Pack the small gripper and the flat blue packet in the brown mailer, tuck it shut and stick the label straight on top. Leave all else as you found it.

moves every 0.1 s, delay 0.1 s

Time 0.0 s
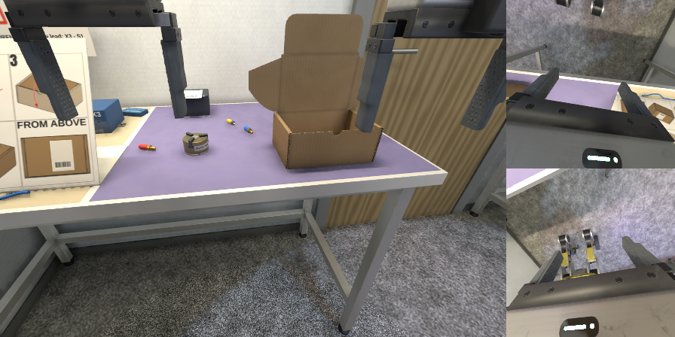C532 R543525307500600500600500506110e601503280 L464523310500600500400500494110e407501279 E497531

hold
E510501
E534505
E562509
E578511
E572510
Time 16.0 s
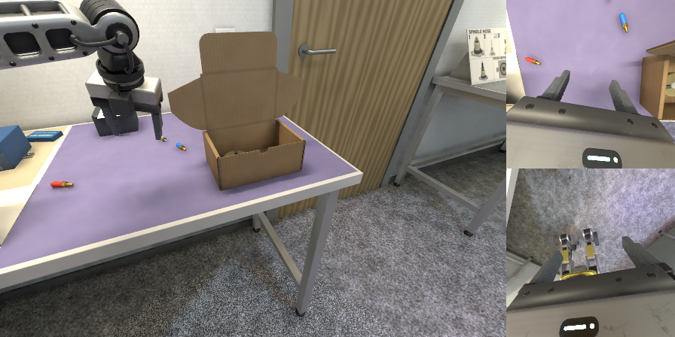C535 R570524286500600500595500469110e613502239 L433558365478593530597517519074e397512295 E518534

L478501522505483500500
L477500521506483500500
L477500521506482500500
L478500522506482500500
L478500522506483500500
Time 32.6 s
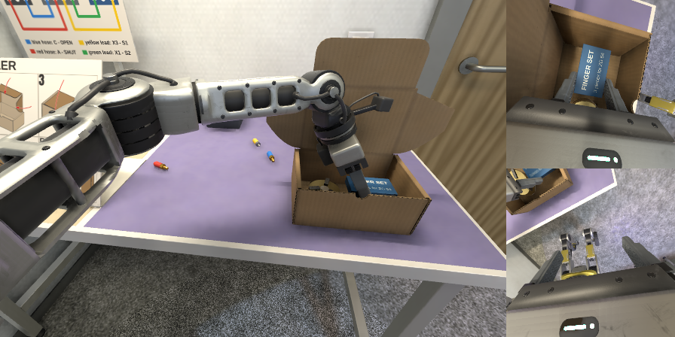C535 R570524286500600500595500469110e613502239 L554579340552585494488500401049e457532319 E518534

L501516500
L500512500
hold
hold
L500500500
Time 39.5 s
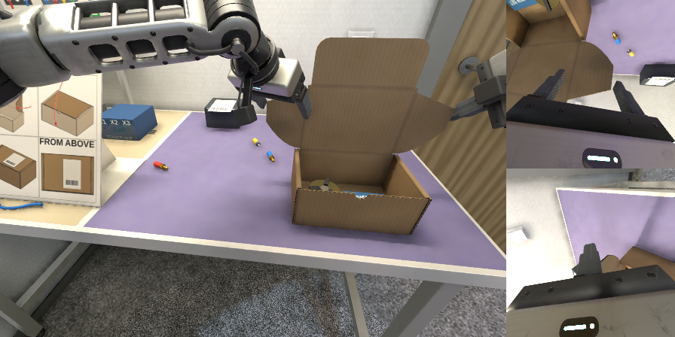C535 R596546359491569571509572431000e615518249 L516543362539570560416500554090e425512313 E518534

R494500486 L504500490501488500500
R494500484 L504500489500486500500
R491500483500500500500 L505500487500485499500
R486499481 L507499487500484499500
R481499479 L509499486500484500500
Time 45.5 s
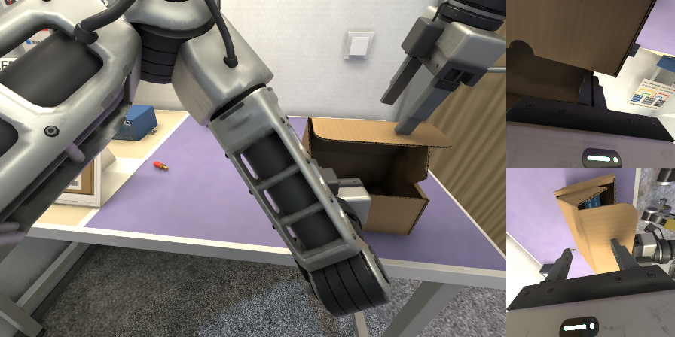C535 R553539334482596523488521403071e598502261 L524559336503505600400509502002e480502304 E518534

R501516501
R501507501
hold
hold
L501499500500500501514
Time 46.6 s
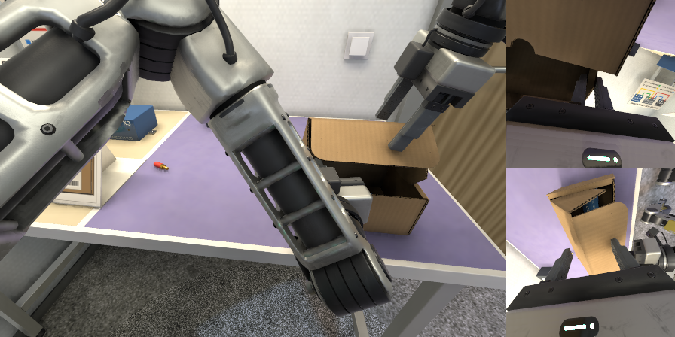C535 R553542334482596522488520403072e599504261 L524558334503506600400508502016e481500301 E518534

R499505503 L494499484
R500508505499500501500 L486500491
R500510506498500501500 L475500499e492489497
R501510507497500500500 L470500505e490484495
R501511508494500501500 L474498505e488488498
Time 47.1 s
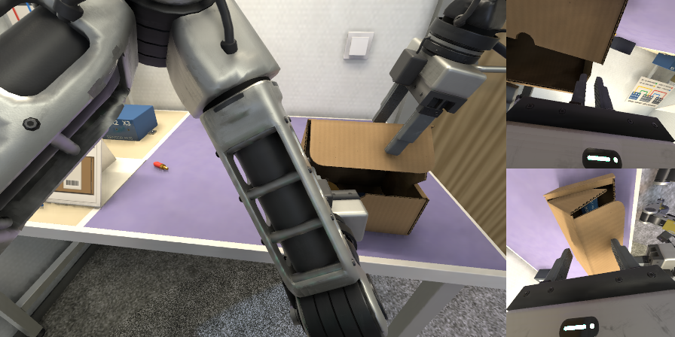C535 R553546336481596519488517402072e597506264 L516558329503506600400508503016e480495299 E518534

R501513510492500501500 L480497506499499499500e488490499
R501513510492500501500 L485497507499499497500e491488495
R501512506493501501500 L487497507499499495500e492489495
R501513502493501501500 L487498508498498493500e487492500
R501515499499500500500 L486497511497498491500
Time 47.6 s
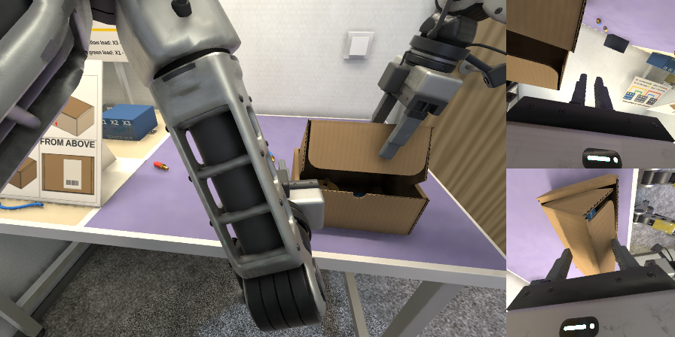C535 R553551339479598504487501401072e590510271 L506556332502507600401514501016e474490298 E518534

R501516497509500499500 L484496513497498489500
R500518495513500498500 L483496517496498487500
R500518494512500498500 L482496521496497486500
R500515495508500499500 L486498517497498489500e467502510
R501509497503500500500 L494499508498499495500e482504507
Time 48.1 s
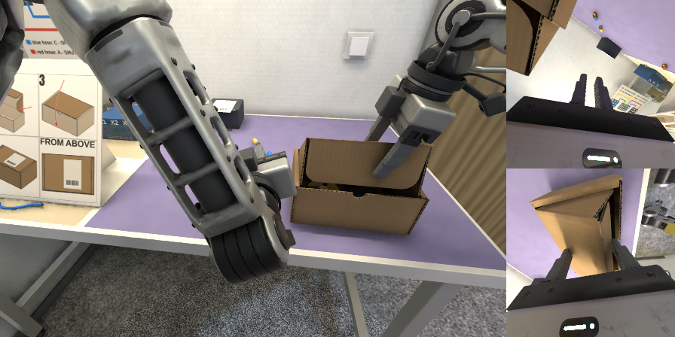C535 R553559337481596520487518402073e600511263 L497554341500513599407536495016e457488302 E518534

R501505500
R501504500
hold
hold
R501506495494500501509 L496503513499499495518
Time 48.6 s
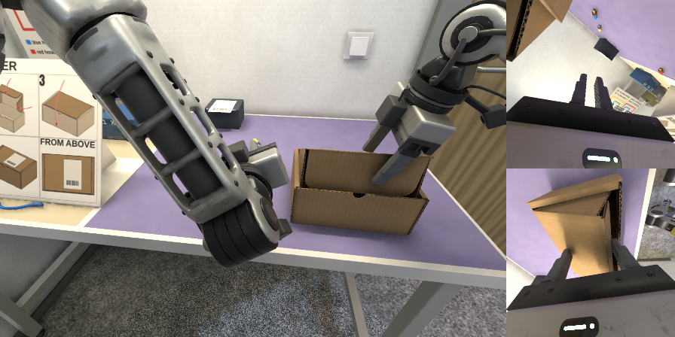C535 R553560336481596522487520403073e601511263 L496554342500514599408538494016e455489303 E518534

R500508490488500502500 L492505527497498490500
R500510490485501502500 L488507537496497486500
R500512489485501502500 L486507542495497484500e455522514
R501512492487500501500 L486508545495497483500e446536518
R500511495489500501500 L485508546495497482500e449540514
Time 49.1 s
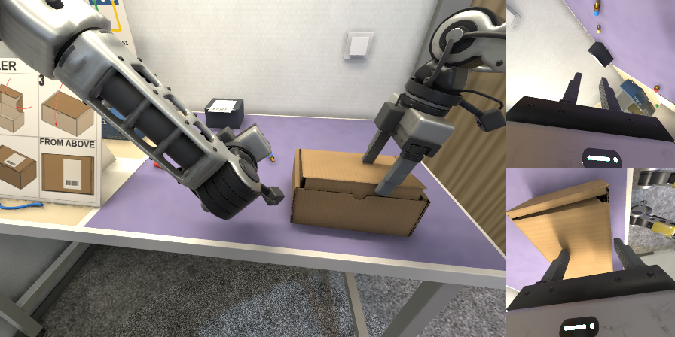C535 R552564331478598501486498401082e598514267 L490558362499522598422560486034e435499309 E518534

R500508497493500501500 L485508546495497482500e457538508
R500503498 L485507545495497482500e467533504
R501493499498500500500 L485507545495496482500
R504483500 L486507545496497482500
R517480506501500500500 L487507545496497482500
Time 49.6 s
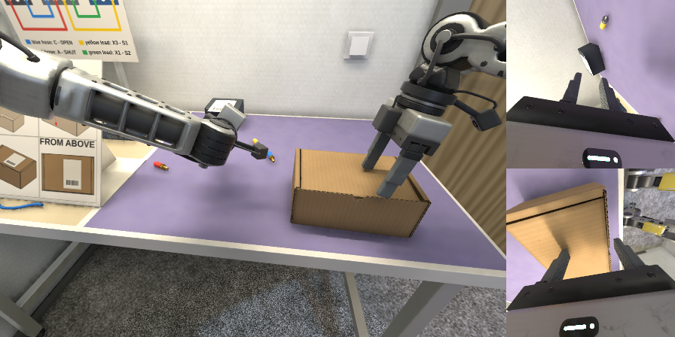C535 R553562331478597495486491401082e595514268 L481562387501531595448581474034e419514311 E518534

R531485511504500499500 L487507545495497482500
R541493514505500499500 L487508545495497482500
R544497515505500499500 L487508545495497482500
R544499515505500499500 L487507545495497482500e509511506
R541499513504500499500 L488506543495497482500
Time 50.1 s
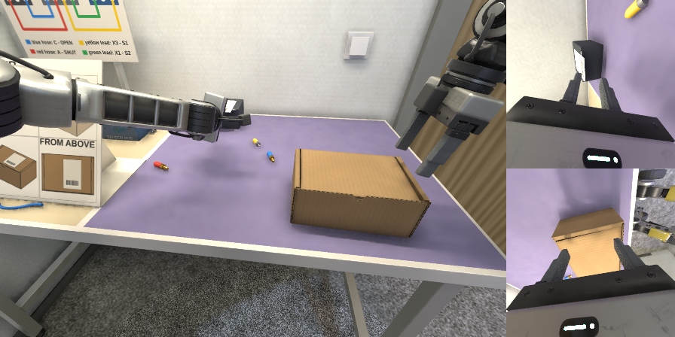C535 R574557338479598503486500401082e599514266 L473567412506538592479591464034e420522314 E518534

R532499510503500499500 L491505536496497486500
R521499508503500500500 L494504526497498489500
R511500504 L498501513
hold
R500500500500500499500 L502500500
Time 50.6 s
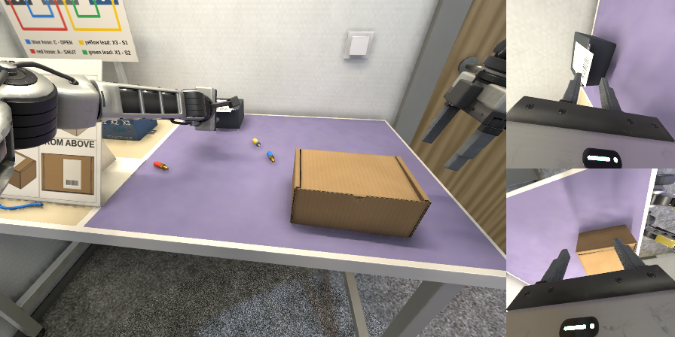C535 R584557342479597507486504401082e599516267 L469568424510541591495591459034e425526316 E518534

R500500500
L501500502
L502501510
L503503518
L502503521
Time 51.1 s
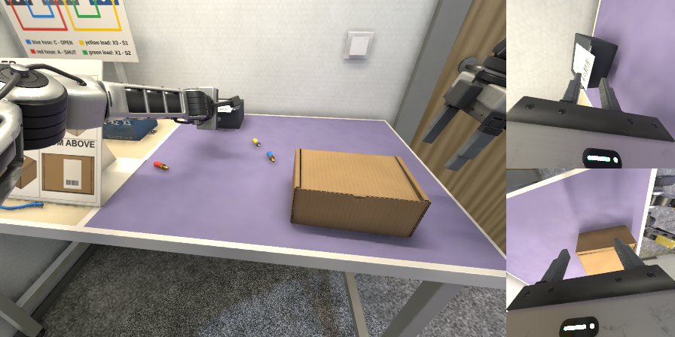C535 R584557342480598507486504401082e598515267 L470569428510541591495591459034e430527318 E518534

L502502519
L501501511e512511503
Le502506501
hold
hold
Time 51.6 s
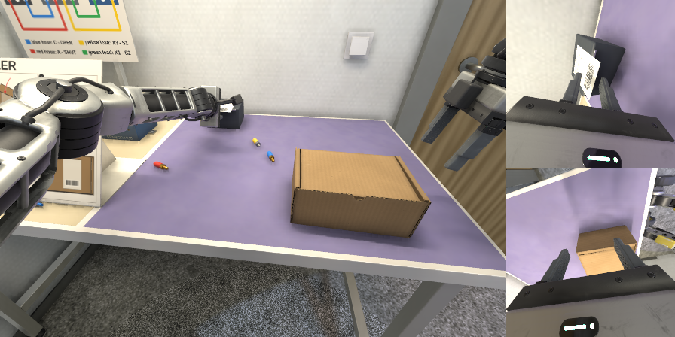C535 R584557342480598507486504401082e599515267 L470570433510541591495591459034e436531319 E518534

hold
hold
R500500500500500500465 L500499500500500499466
hold
L500500500500500500500
hold
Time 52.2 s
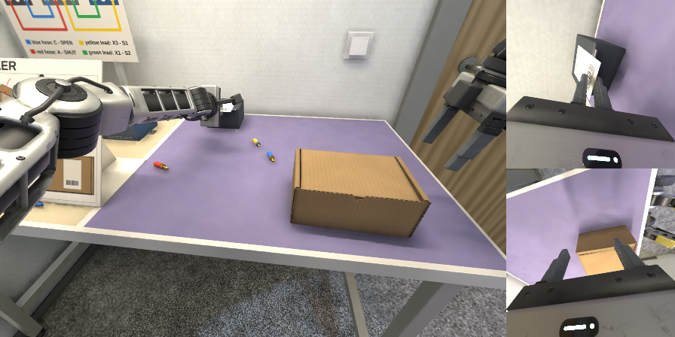C535 R584557342480598507486504401082e599515267 L470567434510539591496592461000e436531320 E518534

hold
hold
hold
hold
L500502499
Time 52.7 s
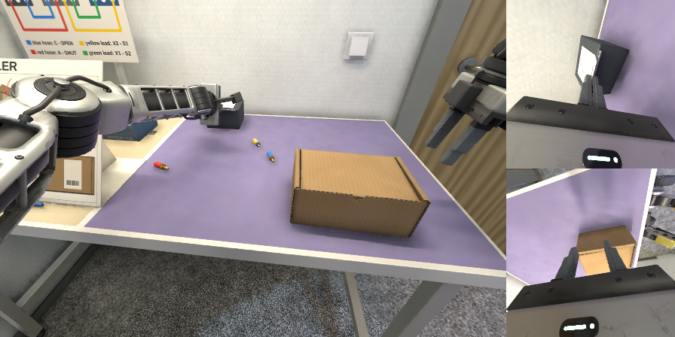C535 R584557342480598507486504401047e598516267 L470567434510539591496592461000e436531320 E518534

L499492497
L499476491
L498461481
L504461473
L514471467498500500500
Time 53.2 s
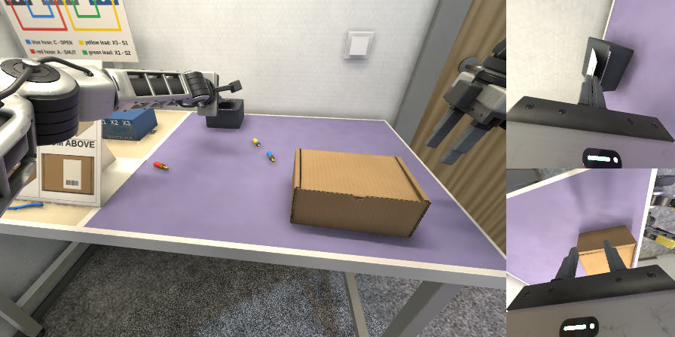C535 R584557342480598507486504401047e598515267 L470555428510540591496591460000e427521316 E518534

L525480463497500501500e490478491
L532489461496501501500e498481494
L537495461496501501500e504485496
L537497461496500500500e508487498
L538497461496500500500e512488499
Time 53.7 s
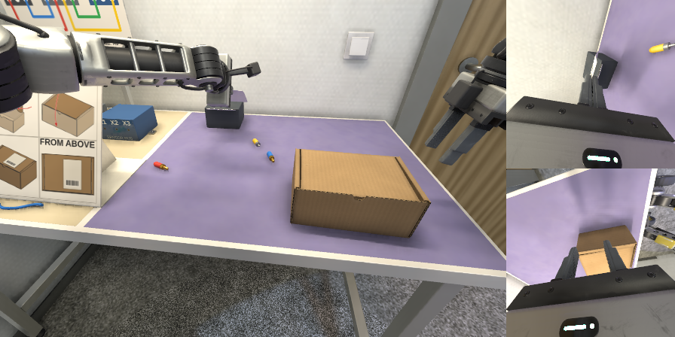C535 R584557342480598507486504401047e599515267 L486547407510546588494589455000e426511313 E518534

L537496461496501501500e514488499
L537496461496501501500e517488499
Re499496499 L536497461496501500500e519488499
L536496462496501500500e522488499
L537496462496501501500e525488499
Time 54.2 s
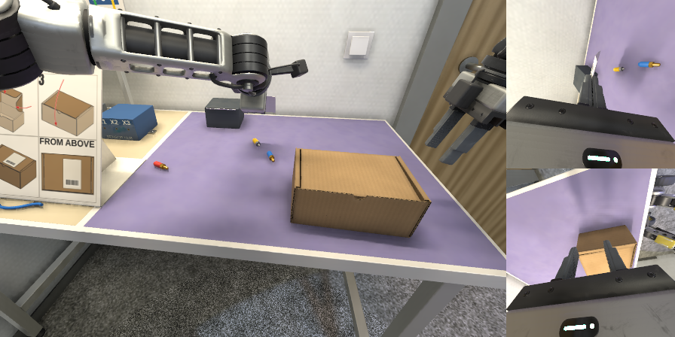C535 R584557342480598507486504401047e598514267 L506545386511552585493585449000e435504312 E518534

L537496461496501501500e527489498
L536496461497500500500e528489496
L536496462497500500500
L536496462496501501500
L536496462496501501500
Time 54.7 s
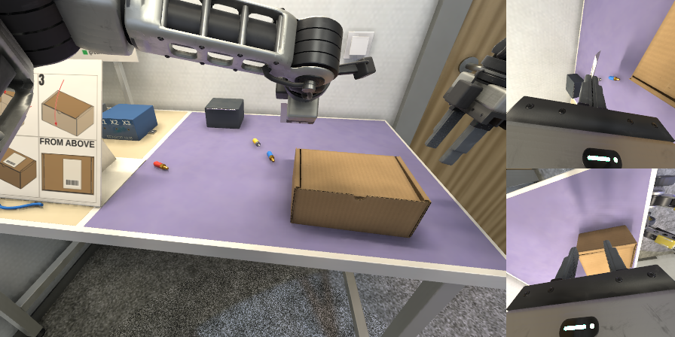C535 R584557342480598507486504401047e598514267 L526543365512557581492582443000e451499310 E518534

L536496461496501501500
L536496462496501500500
L535496463497501500500
L530496467497500500500
L523497475498500500500
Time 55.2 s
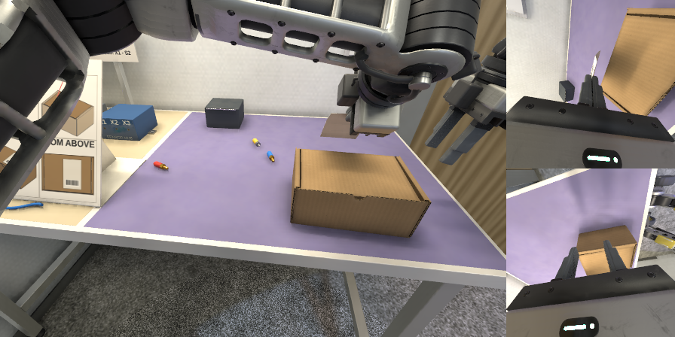C535 R584557342480598507486504401047e598514267 L546540344512563577490578438000e469496305 E518534

L514499486499501500500
L506500494
hold
hold
L500509500
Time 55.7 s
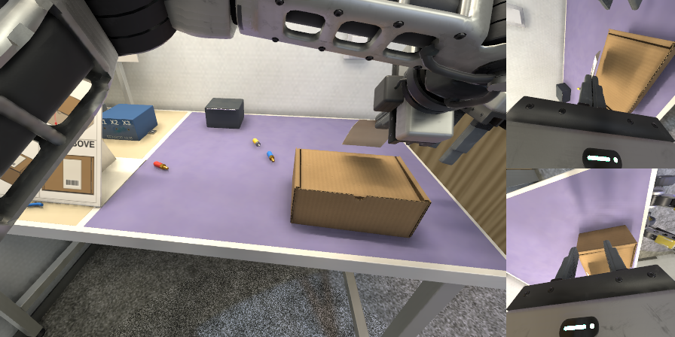C535 R584557342480598507486504401047e598514267 L551540338513564576490577437000e473496303 E518534

L499519499
L499525496
L499525492
L498523489e505503500
L498521488
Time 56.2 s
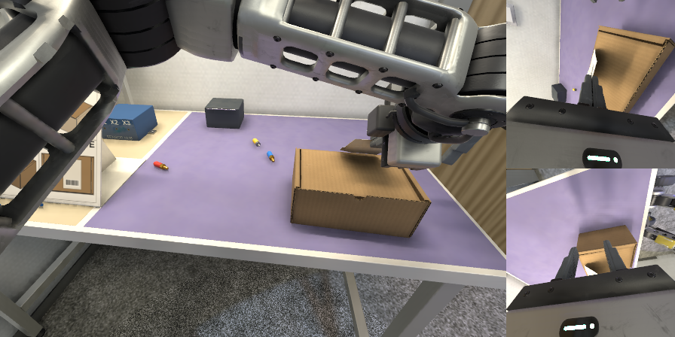C535 R584557342480598507486504401047e598514267 L551551336513564576490577437000e475500305 E518534

L498519490
L498518492
L499515494
L500512496
L500507498
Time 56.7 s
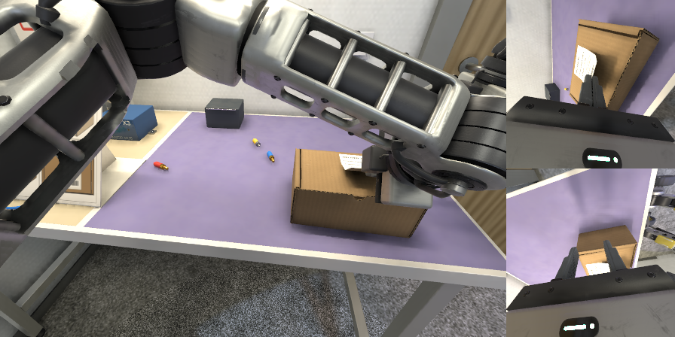C535 R584557342480598507486504401047e598514267 L550561331513564576490577437000e477502305 E518534

hold
hold
L500500499499500501514
hold
L500500499500500500500
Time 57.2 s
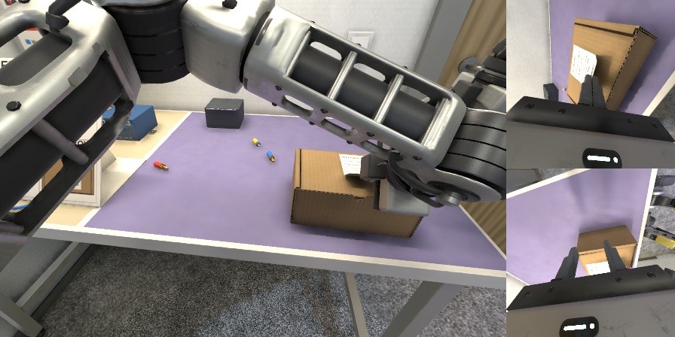C535 R584557342480598507486504401047e598514267 L550562331512565575489576436014e477503305 E518534

hold
R498500500 L500499499
R488502501 L498494491
R476504503 L493489483500501500500
R464505504500501500500 L479485482500505500500
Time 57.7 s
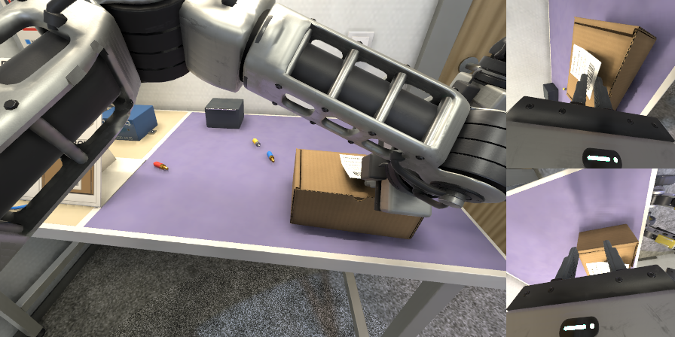C535 R581557342480598507486504401047e597514267 L549560328513564575489577437014e476501304 E518534

R456507505 L465485487500510500500
R452507505500501500500 L455487493500512500500
R454507505 L453488498500513500500
R464506504500501501500 L452488503500513500500
R475506503 L451489506499512501500e425503498
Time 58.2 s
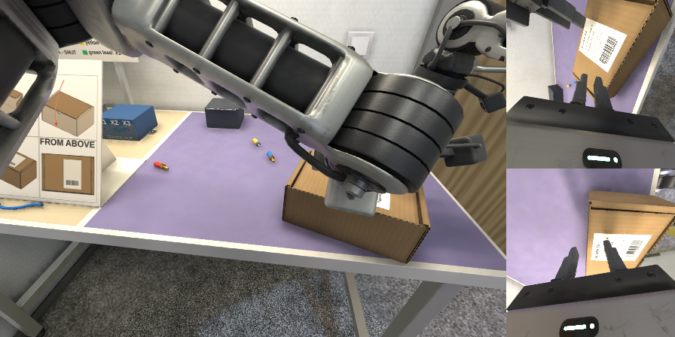C535 R557561345480598507485504401047e590515273 L528553323528564572477577440014e445495308 E518534

R487511501498500501500 L452490507499511501500e425508491
R496516500497500500500 L456491507500511500500e428515486
R501512500501500499500 L465493506500509500500
R500503499506500499500 L475495504500506500500
R500496496503500500500 L488498503
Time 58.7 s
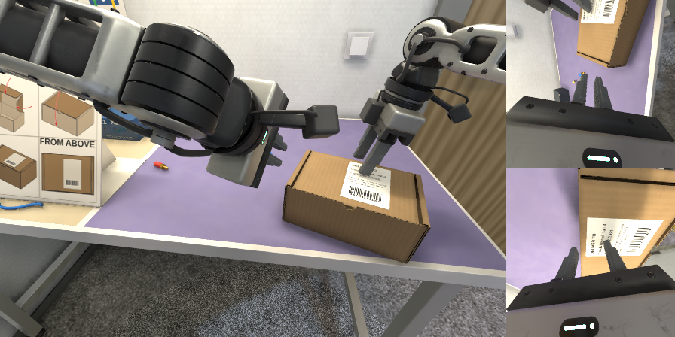C535 R552565345480598508484505401046e590516273 L506547326542564564466577446014e411503301 E518534

R499491491498500501500 L497500502
R499498490496500501500
R499511490
R499512494501500500500
R500504497505500499500
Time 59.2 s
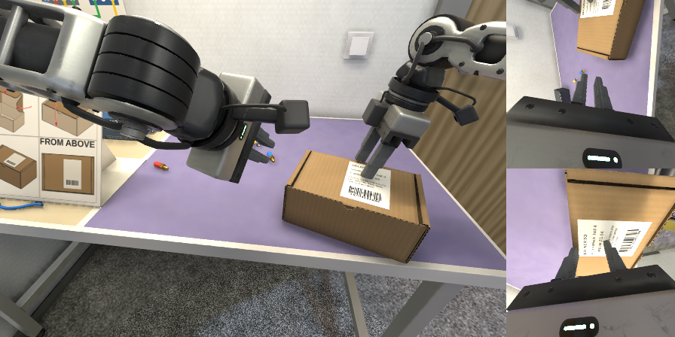C535 R552565341479598507484503401046e593515271 L504547326542564564465577446014e409503301 E518534

R499497494502500499500
R498491490497500500500
R498498490496500501500e501495497
R499511490497500501500
R500511494501500500500
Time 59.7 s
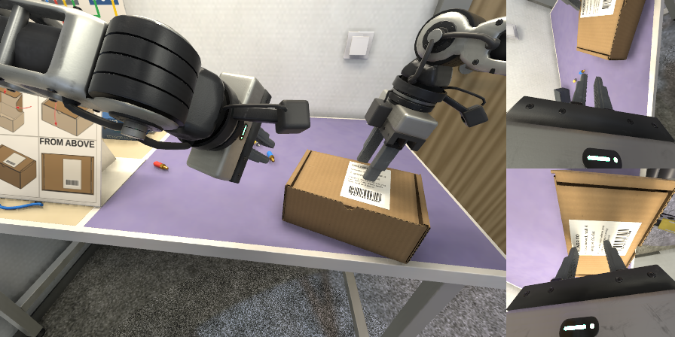C535 R551565337479598506484502401047e595514269 L504547326542564564465577446014e410503301 E518534

R500504498505500499500
R500497498502500499500
R500490499497500500500
R499488501
hold
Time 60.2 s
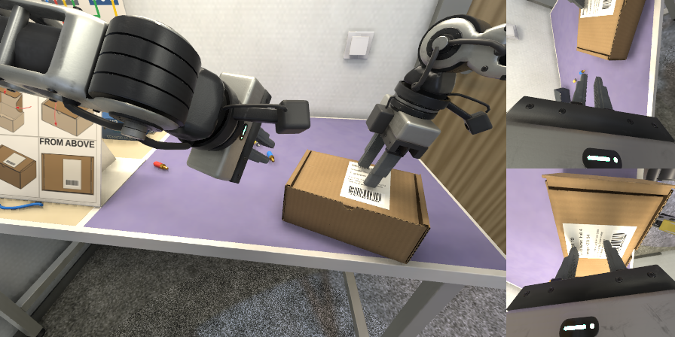C535 R551563336480598508483504401047e596512268 L504547326542564564465577446014e409503301 E518534

hold
hold
R500500498500505500500
R499500495500510500500
R499501493500513500500
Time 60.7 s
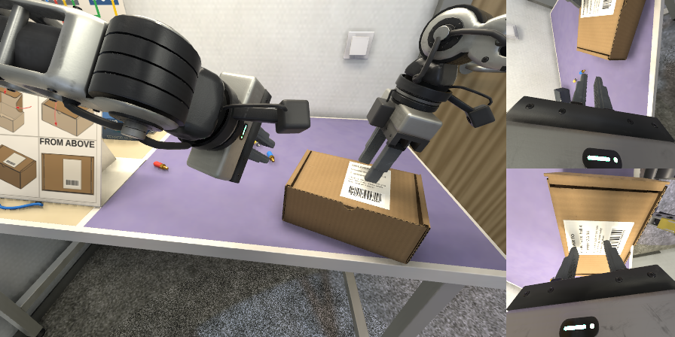C535 R550562335480598508478504402047e596511267 L504547326542564564465577446014e409503301 E518534

R499501492500515500500
R499500493500513500500
R499501495500510500500
R499509497498506501500
R500515499497502501500
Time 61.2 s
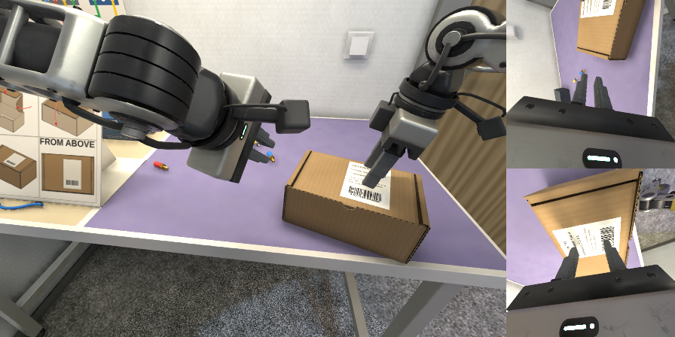C535 R550563332482598513457504410047e599510264 L504547326542564564465577446014e409503301 E518534

R500511500501500499500
R499503500505500498500
R498495496502500499500
R496489492498499501500
R495497491497499502500
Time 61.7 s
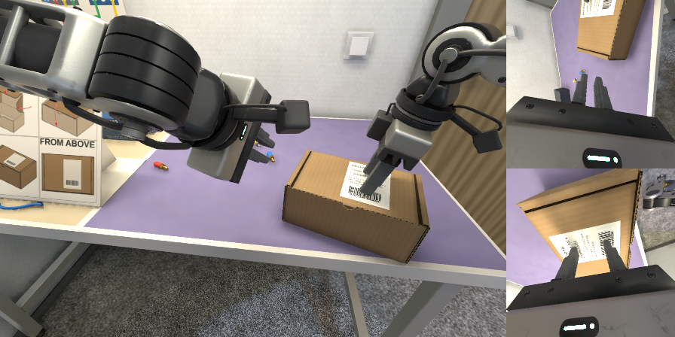C535 R549564330483598514456505410047e600509263 L504547326542564564465577446014e409503301 E518534

R496511491497500502500e501501500
R497513495501500500500
R499503498505500497500
R499495498502500499500
R499488499498500501500
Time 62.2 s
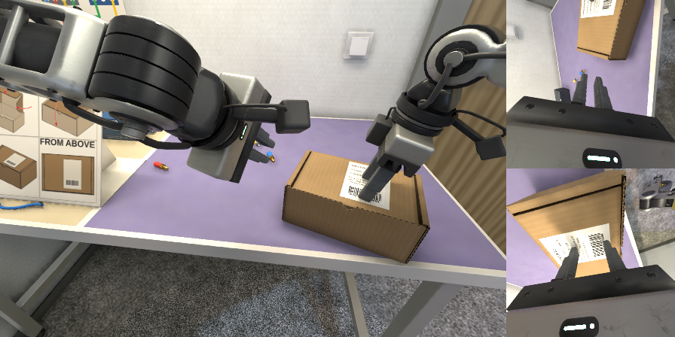C535 R548566327484597515456507410047e601508261 L504547326542564564465577446014e409503301 E518534

R500488501498500501500
R500495500
hold
hold
R510495494500500500533 L498499501500500500540
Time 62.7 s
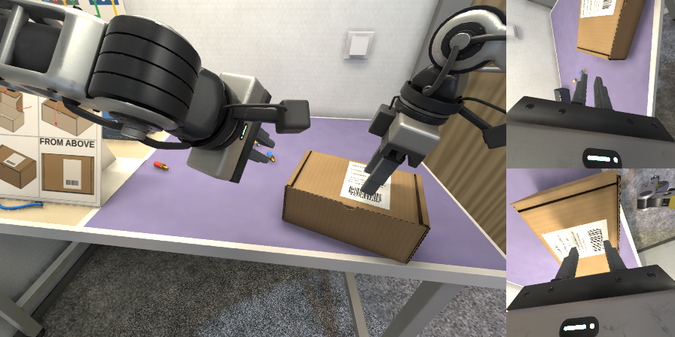C535 R548562327483598513456504410047e600508262 L504547326542564564465577446014e409503301 E518534

R521489487 L495498502500500500540
R531483480 L494496503500500500540
R537479475 L493496503500500501526
R540478474 L492495504
R540478473e519498466 L492495504500500500500
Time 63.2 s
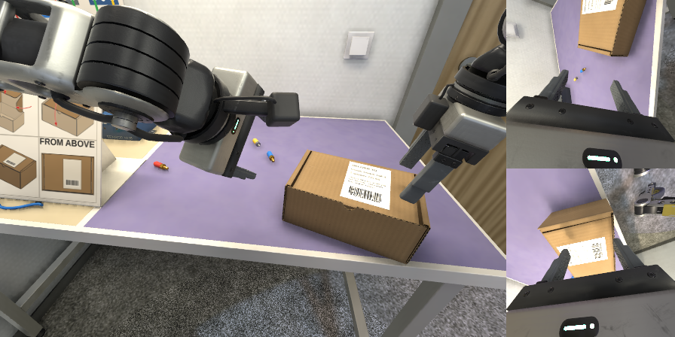C535 R563554318482597514456505410080e612507247 L501546328542564564464576446080e405505299 E518534

R539478474 L492496504
R538480475 L493497503
R531484480 L495498503
R521489486 L497498502
R511494493 L498499501
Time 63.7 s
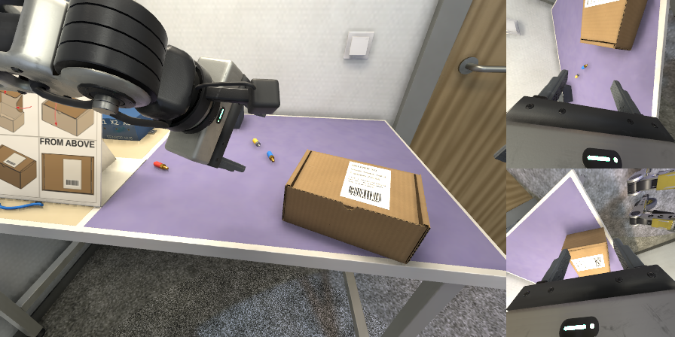C535 R582543305482597514456504410080e619508232 L497544330542564564464577446080e402506297 E518534

hold
hold
hold
hold
hold
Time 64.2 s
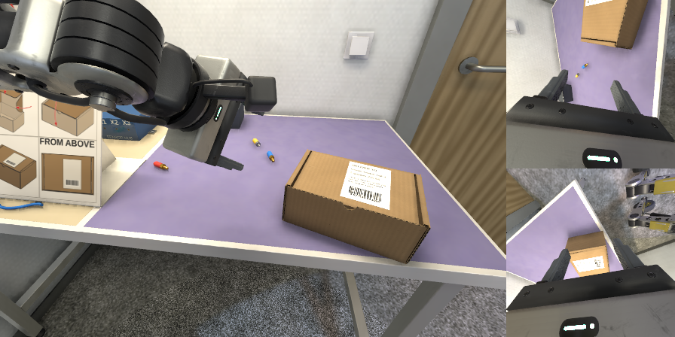C535 R584543304482598513456504410080e619508232 L497543330542564564465577446080e402507297 E518534

hold
hold
hold
hold
hold
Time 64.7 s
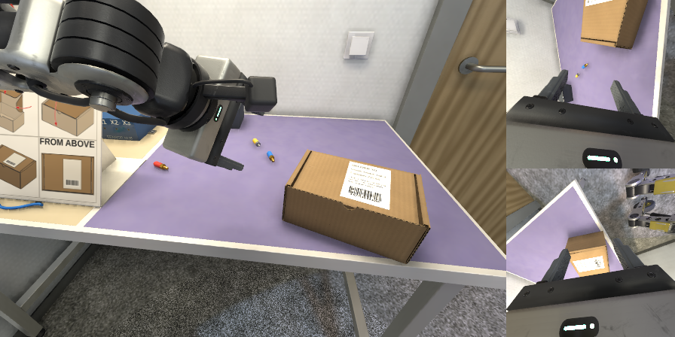C535 R584543304482598513456504410080e619508232 L497543330542564564464577446080e402506297 E518534

done
